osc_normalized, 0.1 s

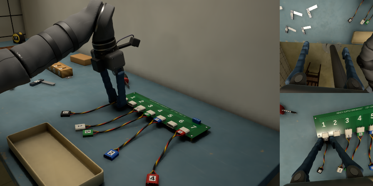R 674 -238 25, 19 -6 -98, -27 -96 0, 26. L 490 46 253, 0 0 -100, -38 -92 0, 124. Camera 121 -682 359, 77 50 -40, 55 -84 0

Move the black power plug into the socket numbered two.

[-0.001, 0.000, -0.002, 0.000, 0.000, 0.000, 0.59, 0.000, 0.000, 0.000, 0.000, 0.000, 0.000, -1.00]
